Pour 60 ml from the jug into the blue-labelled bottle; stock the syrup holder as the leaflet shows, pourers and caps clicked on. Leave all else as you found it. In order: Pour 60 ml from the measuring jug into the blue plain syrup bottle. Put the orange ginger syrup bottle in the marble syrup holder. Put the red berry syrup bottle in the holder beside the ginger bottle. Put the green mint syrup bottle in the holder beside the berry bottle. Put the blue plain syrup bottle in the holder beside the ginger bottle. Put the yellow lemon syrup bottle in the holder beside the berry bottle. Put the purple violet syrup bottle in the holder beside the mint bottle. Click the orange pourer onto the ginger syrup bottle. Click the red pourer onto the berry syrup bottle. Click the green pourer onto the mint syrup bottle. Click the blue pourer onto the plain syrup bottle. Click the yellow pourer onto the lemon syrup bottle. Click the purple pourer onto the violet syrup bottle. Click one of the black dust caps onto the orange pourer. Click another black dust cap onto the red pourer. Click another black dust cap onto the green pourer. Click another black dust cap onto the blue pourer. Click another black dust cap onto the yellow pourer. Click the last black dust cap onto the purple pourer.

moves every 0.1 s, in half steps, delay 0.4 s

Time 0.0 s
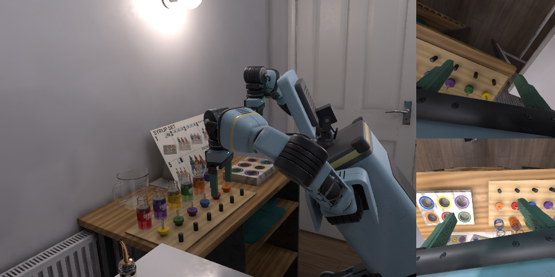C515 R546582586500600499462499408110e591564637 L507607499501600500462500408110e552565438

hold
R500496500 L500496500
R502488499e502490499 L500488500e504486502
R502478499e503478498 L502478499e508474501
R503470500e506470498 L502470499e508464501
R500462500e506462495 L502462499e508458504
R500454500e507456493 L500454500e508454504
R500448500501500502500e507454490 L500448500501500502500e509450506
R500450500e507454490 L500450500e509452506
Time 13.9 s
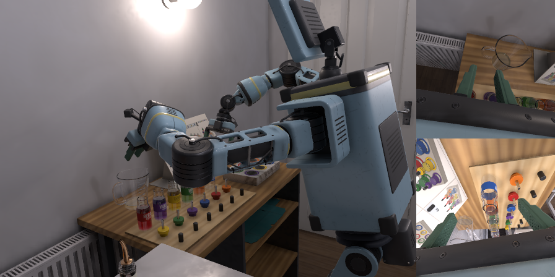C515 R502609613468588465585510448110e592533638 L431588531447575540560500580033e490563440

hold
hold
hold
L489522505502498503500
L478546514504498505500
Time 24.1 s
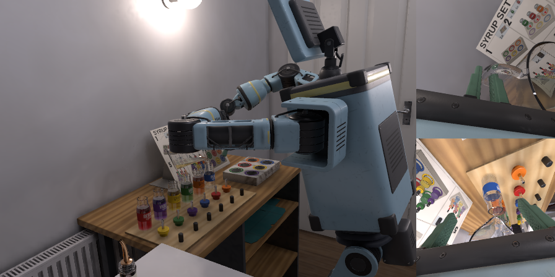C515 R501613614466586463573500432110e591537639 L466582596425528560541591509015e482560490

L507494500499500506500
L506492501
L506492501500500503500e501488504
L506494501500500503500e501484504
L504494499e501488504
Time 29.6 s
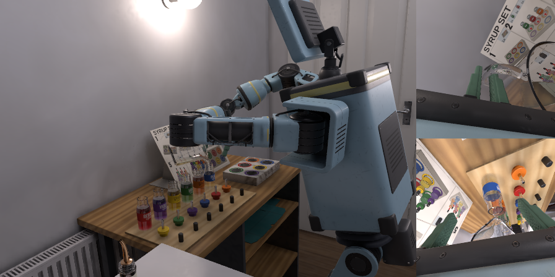C515 R501613614466586463573500432110e591537639 L469578597423522560532594507015e483556493

hold
hold
hold
hold
hold
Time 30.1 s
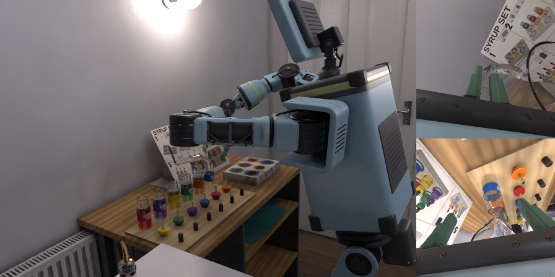C515 R501613614466586463573500432110e591537639 L469578597423522560532594507015e483556493

hold
hold
hold
hold
hold
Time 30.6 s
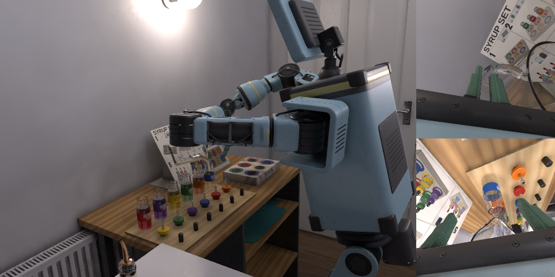C515 R501613614466586463573500432110e591537639 L469578597423522560532594507015e483556493

hold
hold
hold
hold
hold
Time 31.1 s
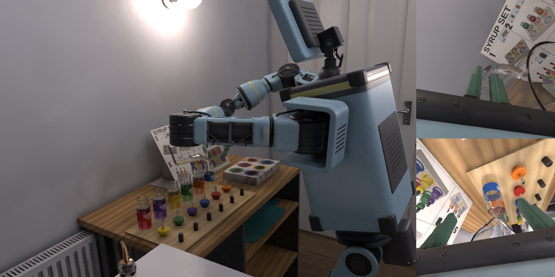C515 R501613614466586463573500432110e591537639 L469578597423522560532594507015e483556493

hold
hold
hold
hold
hold
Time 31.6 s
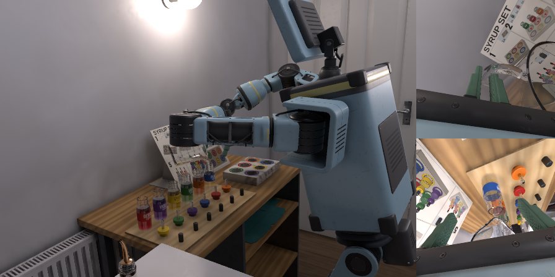C515 R501613614466586463573500432110e591537639 L469578597423522560532594507015e483556493

hold
hold
hold
hold
L503498500500500503500
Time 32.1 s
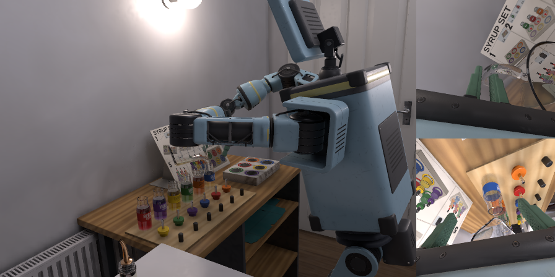C515 R501613614466586463573500432110e591537639 L469578597423522560532594507015e483556493

L506498501501500504500
hold
hold
hold
hold
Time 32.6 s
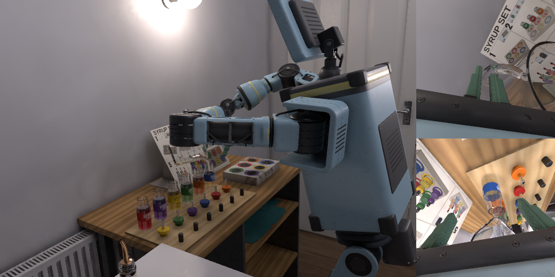C515 R501613614466586463573500432110e591537639 L470578597423522559532595507015e483556494

hold
hold
hold
hold
hold
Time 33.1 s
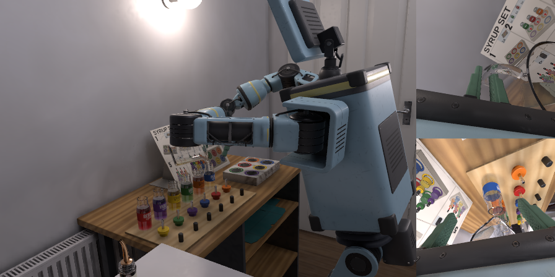C515 R501613614466586463573500432110e591537639 L470579597422521560531595507015e483556494

hold
hold
hold
hold
hold
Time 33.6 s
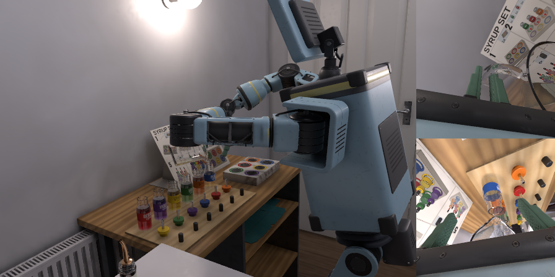C515 R501613614466586463573500432110e591537639 L470579597422521560531595507015e483556494

hold
hold
hold
hold
hold
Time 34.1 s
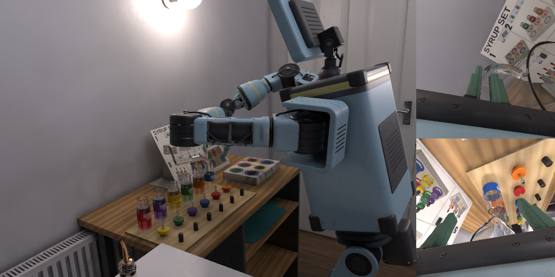C515 R501613614466586463573500432110e591537639 L470579597422521560531595507015e483556494

hold
hold
hold
hold
hold
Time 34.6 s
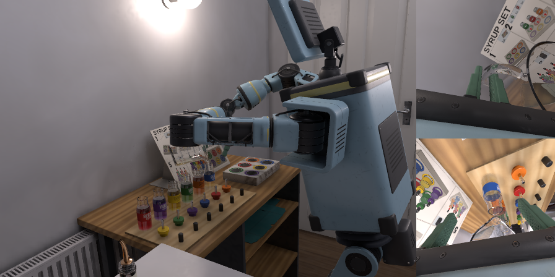C515 R501613614466586463573500432110e591537639 L470579597422521560531595507015e483556494

hold
hold
hold
L486500495503500490500
L473504490506500478500
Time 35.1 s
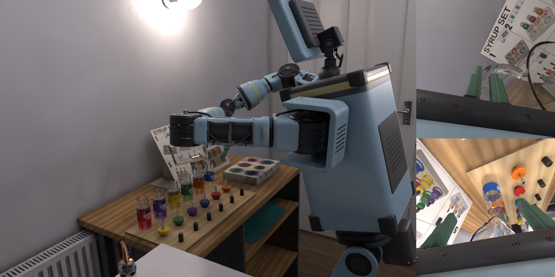C515 R501613614466586463573500432110e591537639 L470579597422521560531595507015e483556494

L465508486508500474500
L465510489510500473500
L462510488509500471500
L458506486508500470500
L448498483509500469500
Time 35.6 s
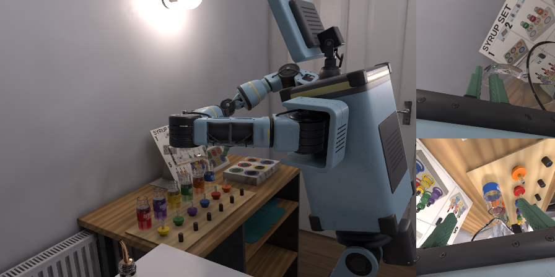C515 R501613614466586463573500432110e591537639 L467579596425526560539592509015e482557491

L441492481510500470500
L438492479510498470500
L438492479511498467500
L438494476512498469500
L436498470513494471500
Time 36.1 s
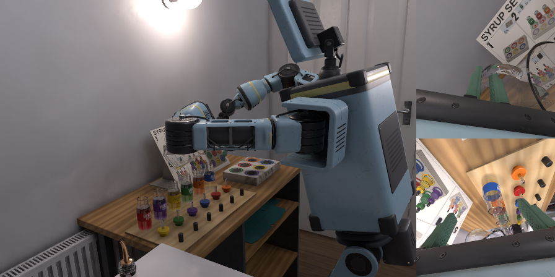C515 R501613614466586463573500432110e591537639 L457582594433541562561578514015e481557482

L437508461513490471500
L438514456516486471500
L443520452517482475500
L446522450517478475500
L451526446515478477500
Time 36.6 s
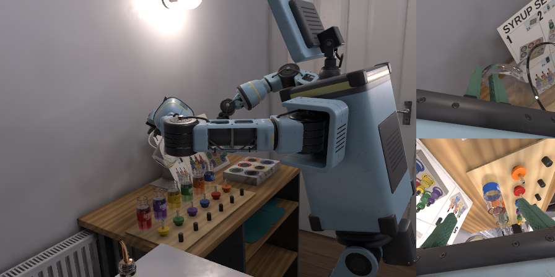C515 R501613614466586463573500432110e591537639 L440581588446552566581555522015e481556475

L454528444516476481500
L457530445516474481500
L460532445516474481500
L464532450516474481500
L467534452516474481500
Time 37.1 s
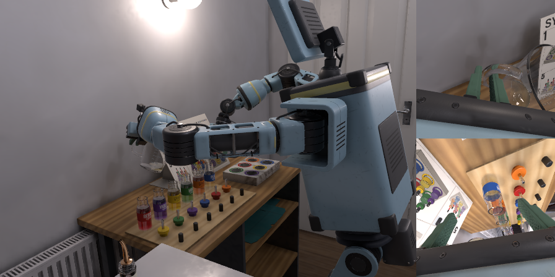C515 R501613614466586463573500432110e591537639 L422588574449556565586528544015e482561468

L469536454517474483500
L471544457517474483500
L475558462514476482500
L481572467514480485500e503524498
L489578478510486490500
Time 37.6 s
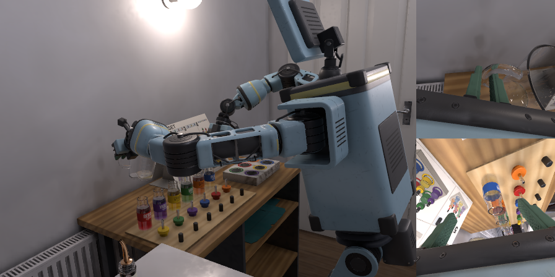C515 R501613614466586463573500432110e591537639 L411598560442557559575508566015e483566462

L495572489507492493500
L500556497
L503536498
L504514499
hold
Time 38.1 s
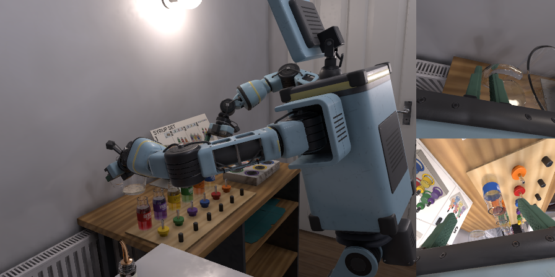C515 R501613614466586463573500432110e591537639 L404615551437558552559492580015e484573461

L503496500
hold
L503498500
L503506500508500497500
L504516502508502494500
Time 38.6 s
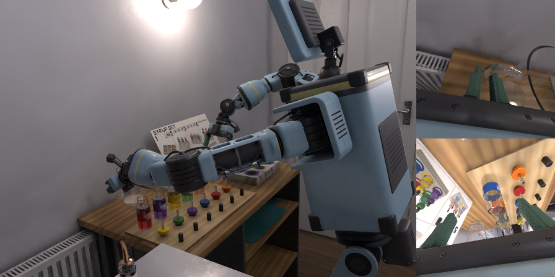C515 R501613614466586463573500432110e591537639 L403625550437559552558491581015e484577462

L503522500507502493500
L504520502
L503518500505500496500
L504512502
L503506500498500501500
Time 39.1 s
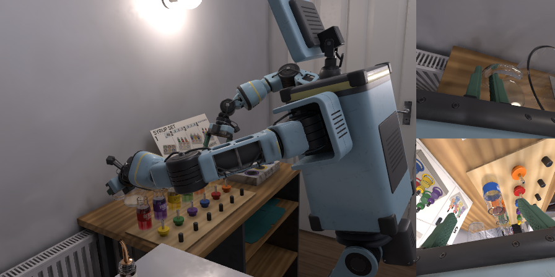C515 R501613614466586463573500432110e591537639 L404627550439559553558488580015e485578462

L503502500494500505500
L502502499494500505500
hold
hold
hold
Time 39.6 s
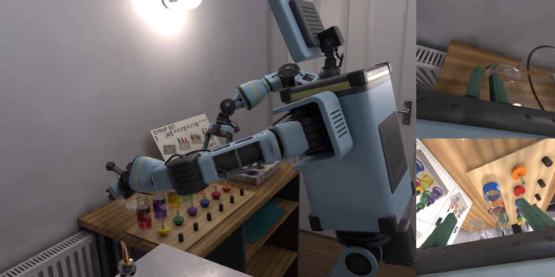C515 R501613614466586463573500432110e591537639 L404632551440559554558487580015e485579464

L502498499503500498500
hold
L500496500
hold
L500500500498500501519
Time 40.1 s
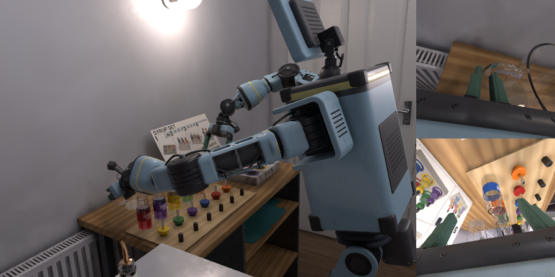C515 R501613614466586463573500432110e591537639 L404632550438559552559491581014e485580464

hold
hold
hold
L500500500
hold
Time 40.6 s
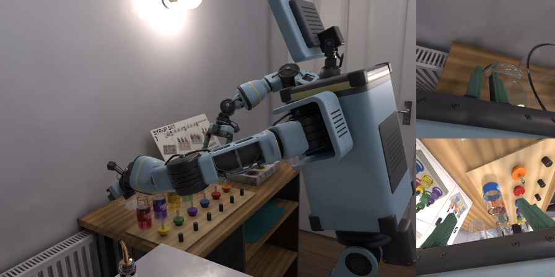C515 R501613614466586463573500432110e591537639 L404632550438559552559491580021e485579464

hold
R524494510502500499500 L516486488498500501500
R552490517503500498500 L532472476
R576484524505500496500e563476536 L541460468
R590484529504500495500e579486544 L544458468
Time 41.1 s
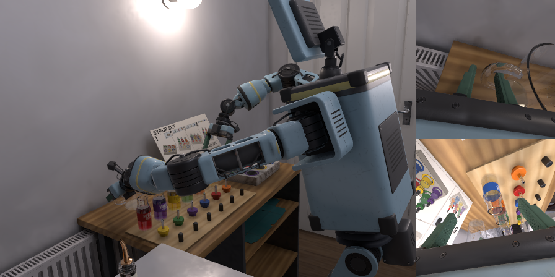C515 R501613614466586463573500432110e591537639 L404632550438559552559491581033e485580464

R596484534504500495500e588486542 L541448468
R597484531505498494500e591488537 L543438471497500500523
R598484530505498494500e596502537 L556438474491500491500
R600482531505500494500e602504532 L571448478485498483500
R598482533505500494500e600512526 L578468488481498477500
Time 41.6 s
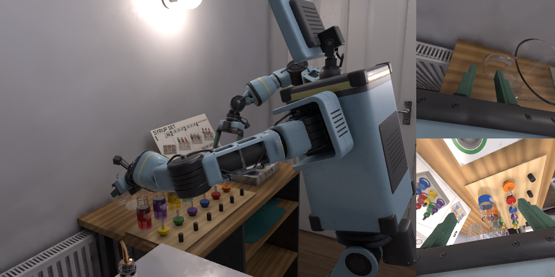C515 R516611619468588466573500432110e604532646 L412625544438559551558492581033e487576452

R596484534505500494500e599516520 L576488496477496472500
R596484534505500494500e602522515 L574496500474496472500
R598484533505500494500e602524507 L577498501473496470500
R597480531504498495500e603532502 L579492500474496472500
R597482531505498494500e599542497 L576496499476496470500
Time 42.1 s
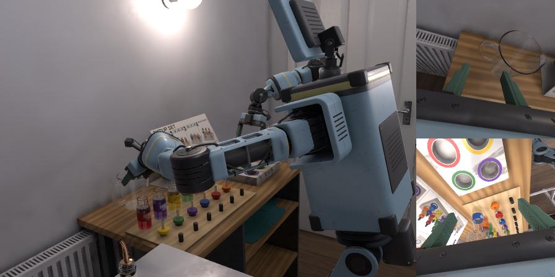C515 R543606627472591470573500432110e631532655 L428611537444570544557494582056e489568442

R598486533505500494500e596540489 L565500497478496474500
R599482534505500494500e597540481 L550494501483498480500
R598484533505500494500 L528498502
R597482531505500494500 L510498500496500495500
R594484531505500494500 L502500499
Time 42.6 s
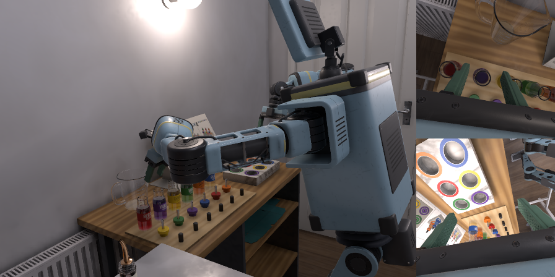C515 R567602635475593474573500432110e659541656 L447609536461588526552499585056e486564448

R586484529505500494500
R566488523
R545492517502498496500
R523496508
hold
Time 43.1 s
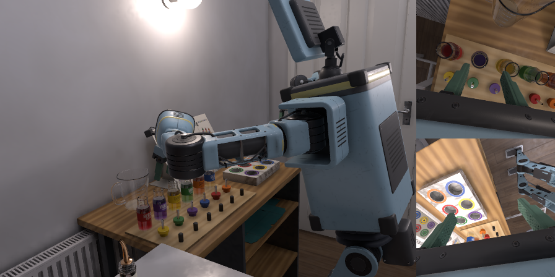C515 R596597644480596480573501432110e683554649 L456609536471594516551501586056e485563452

R500500500
hold
hold
hold
L498502501
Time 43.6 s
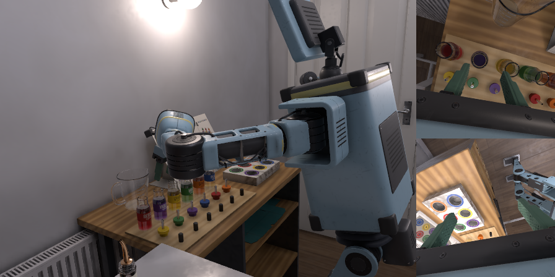C515 R607595648482597481573501432110e690560644 L456609536471595516551501586056e485563452

hold
hold
hold
B500499500
B500495499
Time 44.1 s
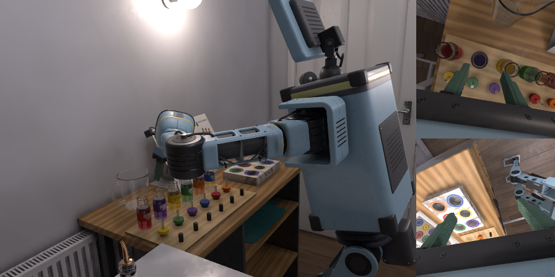C515 R606595648482597481574500432110e690560645 L456609536471595516551501586056e485563452

B501489498
B501483496
B502478495
B502474494
B502470494
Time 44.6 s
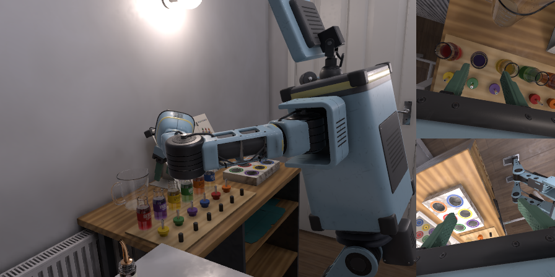C515 R607595648482597481574500432110e691560645 L456609537472595516551501586056e486563453

B502467493
B502465493
B502465492
B503465492
B503466493
